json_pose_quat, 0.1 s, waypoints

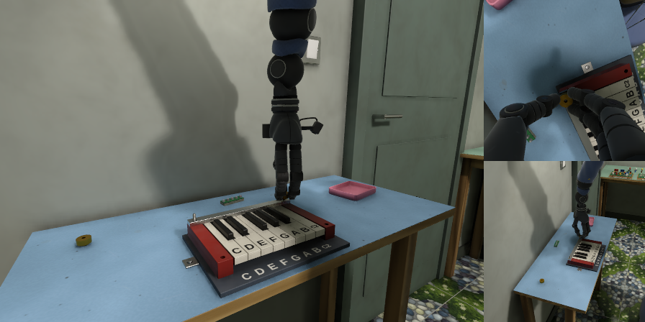R 331 -731 867, -2 -1 -100, 31 95 -1, 12, tips 0 -19 176, 15 15 177, -15 17 177. Base. Camera 608 -241 1047, -33 -92 -20, -94 34 -1
{"arm": {"position": [0.331, -0.731, 0.867], "rotation": [0.007, -0.155, -0.988, 0.005], "gripper": 0.012, "thumb": [0.000, -0.019, 0.176], "index": [0.015, 0.015, 0.177], "middle": [-0.015, 0.017, 0.177]}, "base": [0.000, 0.000, 0.000]}

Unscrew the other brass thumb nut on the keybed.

{"arm": {"position": [0.333, -0.730, 0.868], "rotation": [0.005, 0.245, -0.970, 0.002], "gripper": 0.000, "thumb": [0.000, -0.003, 0.170], "index": [0.015, 0.006, 0.174], "middle": [-0.015, 0.007, 0.174]}}
